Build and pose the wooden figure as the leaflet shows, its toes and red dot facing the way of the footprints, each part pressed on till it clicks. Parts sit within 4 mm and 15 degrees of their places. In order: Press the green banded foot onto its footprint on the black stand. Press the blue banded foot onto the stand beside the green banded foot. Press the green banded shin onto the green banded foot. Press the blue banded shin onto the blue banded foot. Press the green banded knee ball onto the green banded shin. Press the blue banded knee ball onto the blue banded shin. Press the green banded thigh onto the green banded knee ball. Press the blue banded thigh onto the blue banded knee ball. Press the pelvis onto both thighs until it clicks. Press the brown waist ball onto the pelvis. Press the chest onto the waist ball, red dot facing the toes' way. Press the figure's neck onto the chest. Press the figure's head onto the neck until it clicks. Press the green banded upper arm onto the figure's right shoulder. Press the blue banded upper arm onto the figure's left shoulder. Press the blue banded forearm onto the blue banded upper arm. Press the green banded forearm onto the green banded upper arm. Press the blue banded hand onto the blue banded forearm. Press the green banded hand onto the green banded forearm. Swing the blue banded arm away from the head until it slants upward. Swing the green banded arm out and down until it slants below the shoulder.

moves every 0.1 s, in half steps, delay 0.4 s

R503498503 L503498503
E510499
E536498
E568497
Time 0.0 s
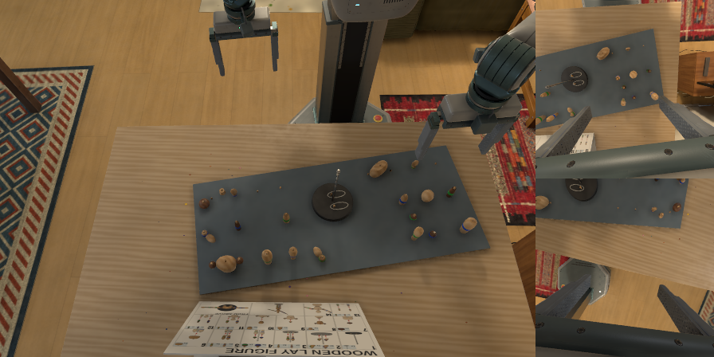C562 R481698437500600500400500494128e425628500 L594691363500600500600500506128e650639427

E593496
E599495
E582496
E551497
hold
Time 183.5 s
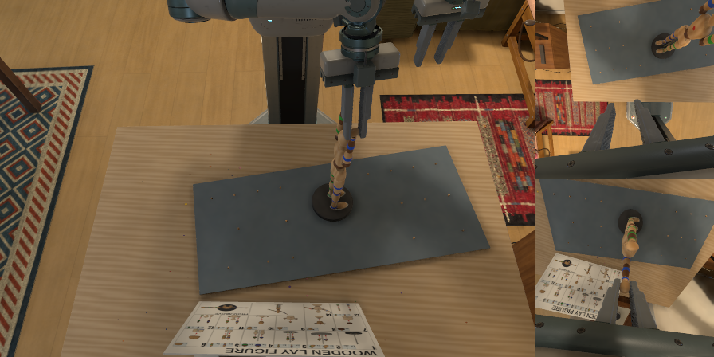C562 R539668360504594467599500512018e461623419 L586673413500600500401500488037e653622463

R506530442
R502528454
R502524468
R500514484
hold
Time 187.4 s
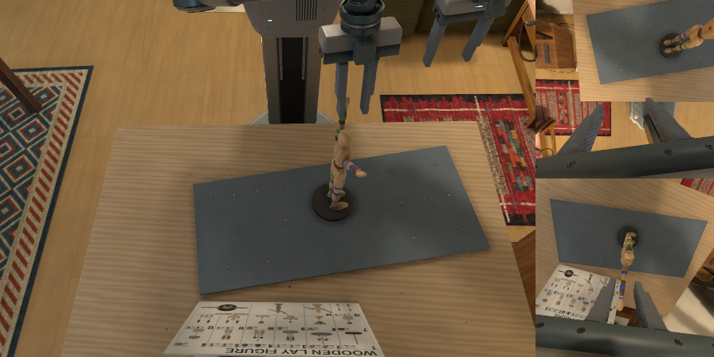C562 R537659369503597477599500512035e463619422 L597673413500600500401500488080e659627467

R497508508
L497498504
hold
hold
hold
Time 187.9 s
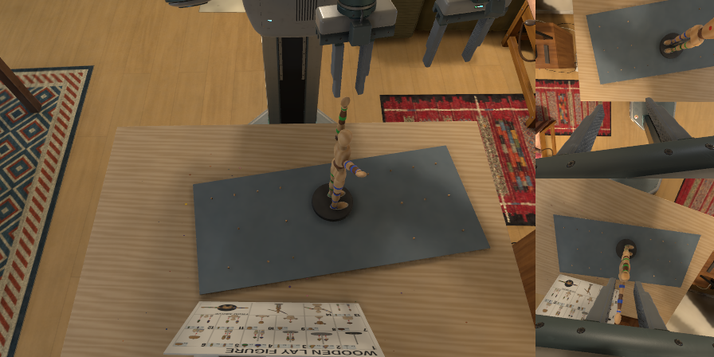C562 R536658380502598482599500512035e459618423 L597673413500600500401500488080e659627467

hold
hold
R498498502
hold
R498498502
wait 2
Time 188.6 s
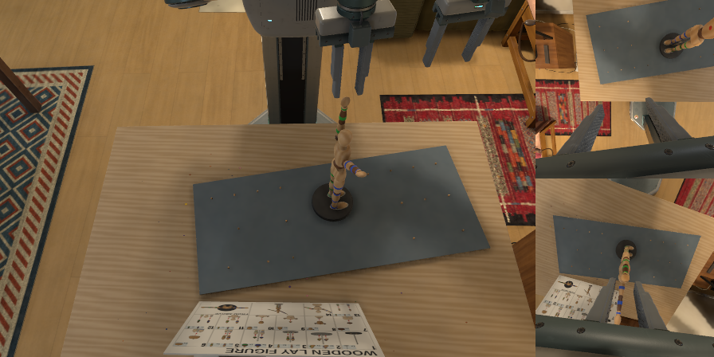C562 R536659381502598483599500512035e459618422 L597673413500600500401500488080e659627467

R496512503500498500500
R496524503
R496536501
R496536501
R496532501
R497524504
R497516504
R497508504
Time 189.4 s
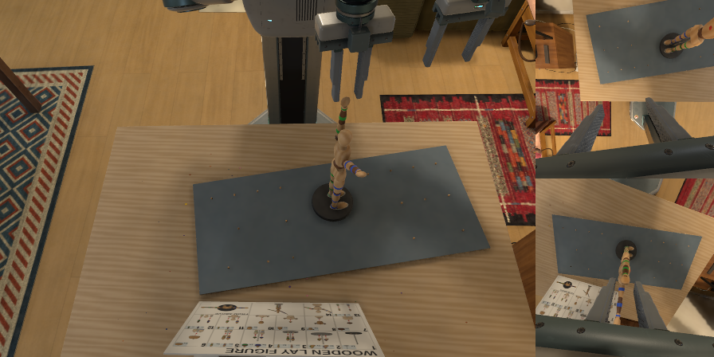C562 R536662380502598483599501513035e458620421 L597673413500600500401500488080e659627467

R497504504
hold
R497498504500500498465
R497498504
hold
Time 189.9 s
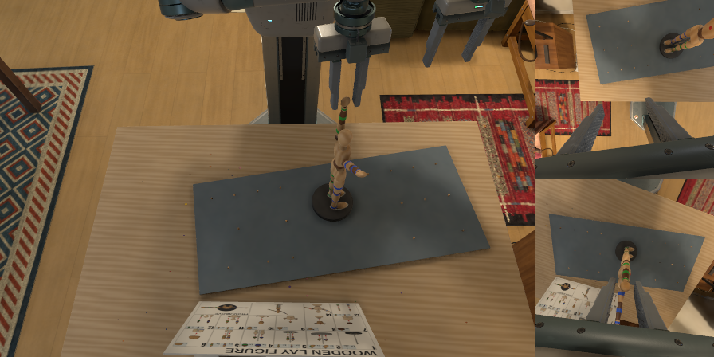C562 R536667380502598483599501513035e457622420 L597673413500600500401500488080e659627467

R497498504500500500500
hold
hold
R496498512
R495498524
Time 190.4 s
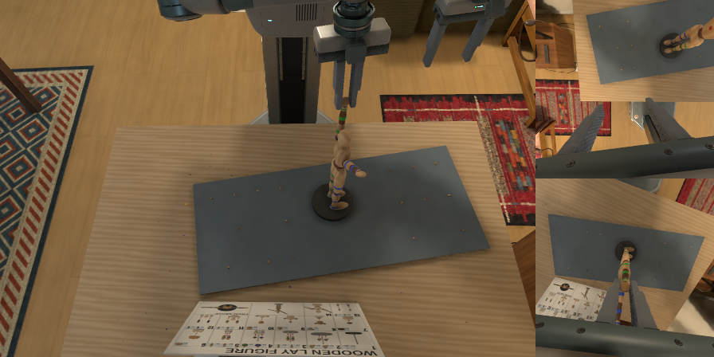C562 R536668380502598483599500513018e456622420 L597673413500600500401500488080e659627467

R493502541
R491506557
R489512565
R489518567
R489524565
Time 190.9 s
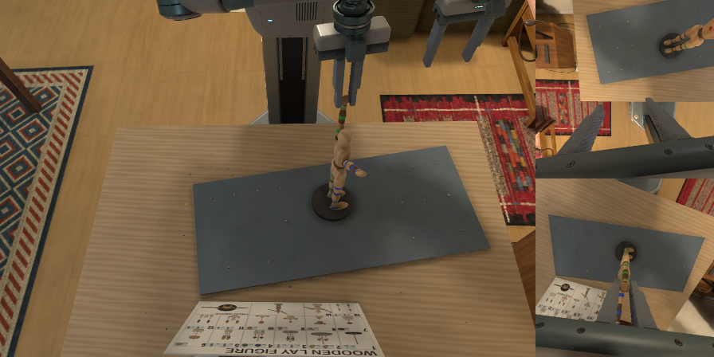C562 R536668382502598482599500513018e456622420 L597673413500600500401500488080e659627467

R489530565
R490536561
R490540559
R489544553
R490548549
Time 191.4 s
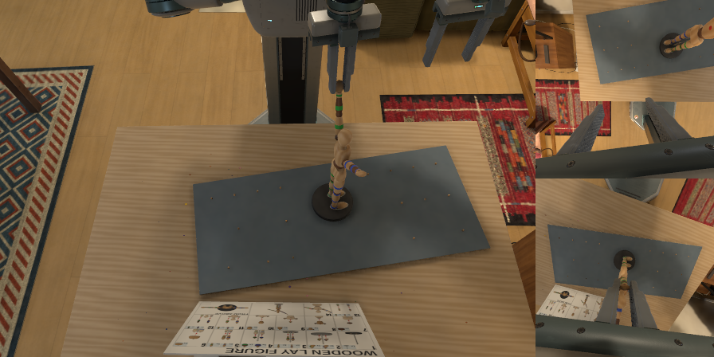C562 R534671395502598482599500513018e450621421 L597673413500600500401500488080e659627467

R492552543
R493556539
R493560535
R494562529
R495564524
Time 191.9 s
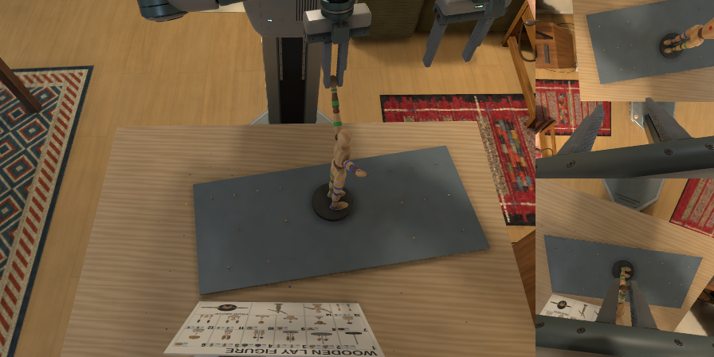C562 R533680406502598482599500513018e447622420 L597673413500600500401500488080e659627467

R494566517
R496566512
R497566506e504530486
R498566498
R499566492
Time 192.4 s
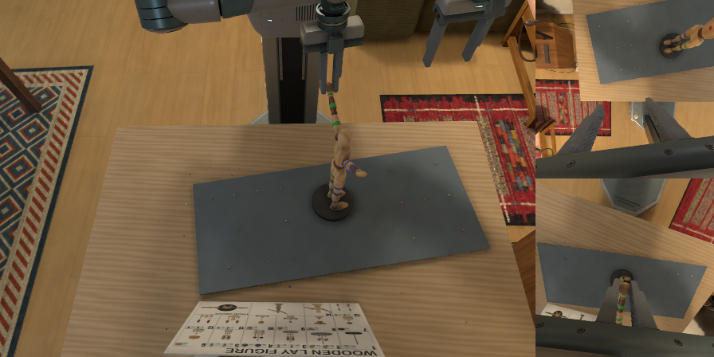C562 R532694412502598482599500513018e446627417 L597673413500600500401500488080e659627467

R498564486
R498562482
R498550482
R500536486
R499518492
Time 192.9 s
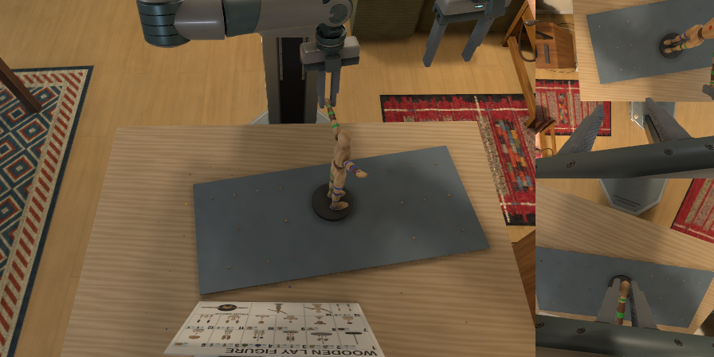C562 R532708412502599483599500513018e446633414 L597673413500600500401500488080e659627467

hold
hold
R498500502
hold
hold
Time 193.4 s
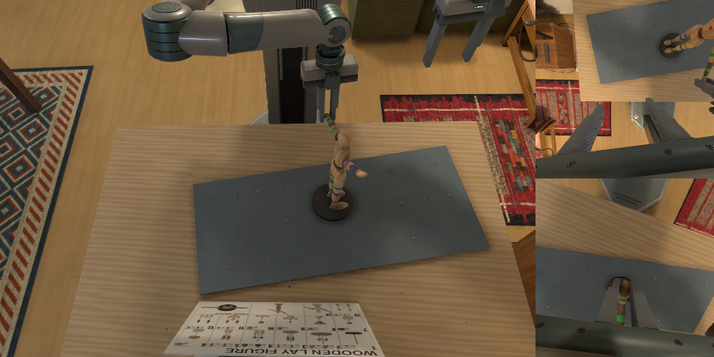C562 R532717408502599483599500513018e447640412 L597673413500600500401500488080e659627467

hold
R497498504500500500517
hold
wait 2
R498496502
R497486504
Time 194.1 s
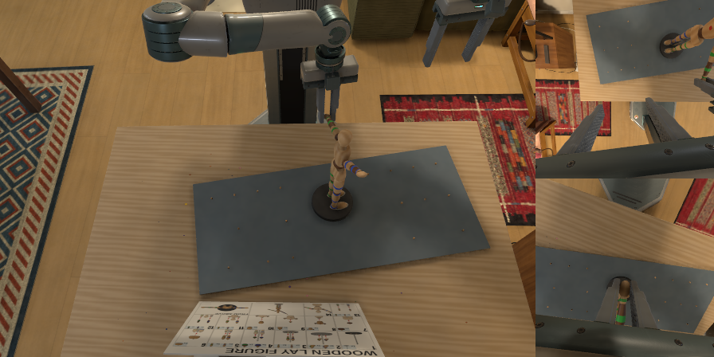C562 R532717408502598483599500513033e447640412 L597673413500600500401500488080e659627467

R497476506
R491466511504500501500
R482462516506500501540
R462462515510500501540
R440466508512500502533
R416472495514500502500
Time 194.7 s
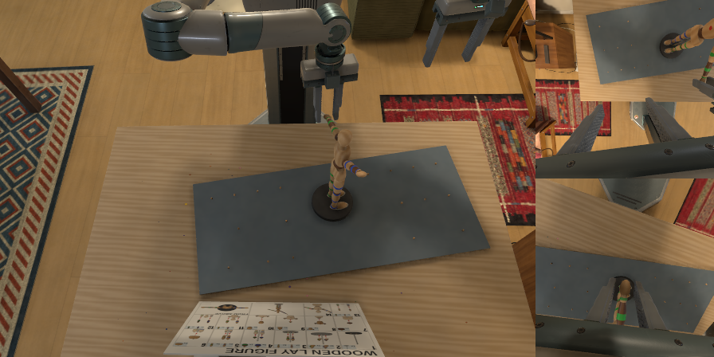C562 R532715409502598483599500513035e447639412 L597673413500600500401500488080e659627467

R397480485516500502500
R388488477516500502500
R390496474514500502500
R410502480512500502500
R433506487
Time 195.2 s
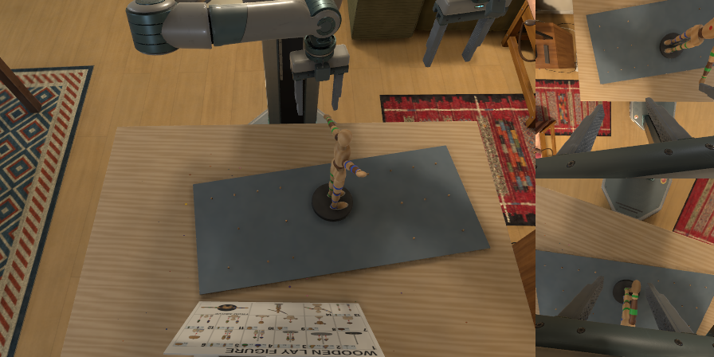C562 R524708410501599489599500513080e438637414 L597673413500600500401500488080e659627467

R460504495
R480500497502500502500
hold
R498498502
hold
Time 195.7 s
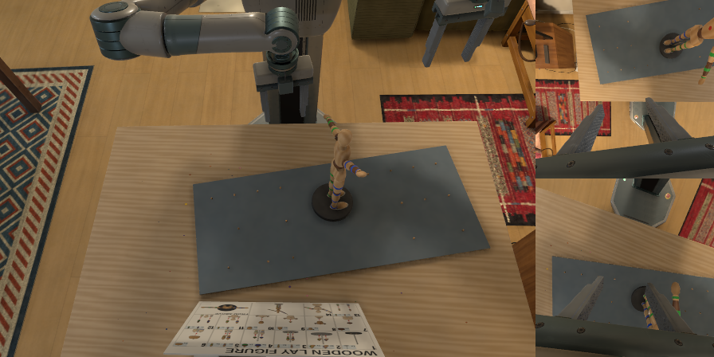C562 R503708405501600499599499513080e419642417 L597673413500600500401500488080e659627467

hold
hold
hold
hold
hold
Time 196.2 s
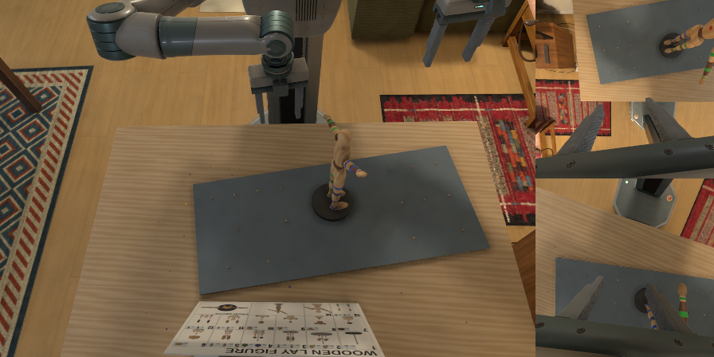C562 R501708405500600500599500513080e417643417 L597673413500600500401500488080e659627467

hold
hold
hold
hold
hold
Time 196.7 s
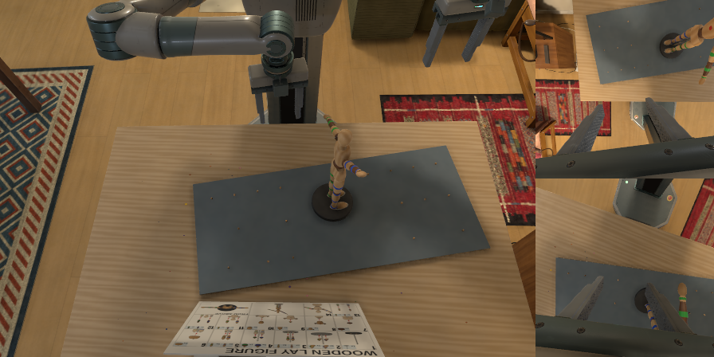C562 R501708405500600500599500513080e417643417 L597673413500600500401500488080e659627467

hold
hold
hold
hold
hold
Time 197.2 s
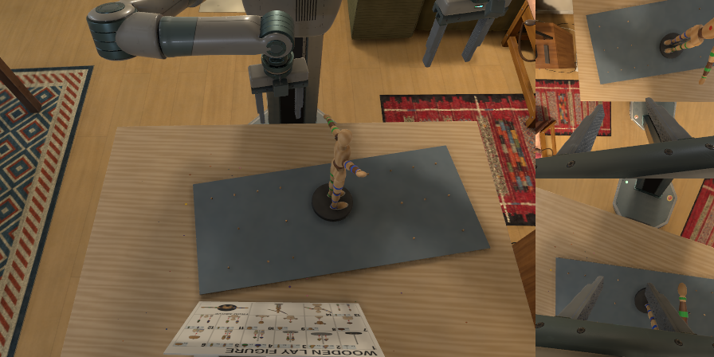C562 R501708405500600500599500513080e417643417 L597673413500600500401500488080e659627467

done
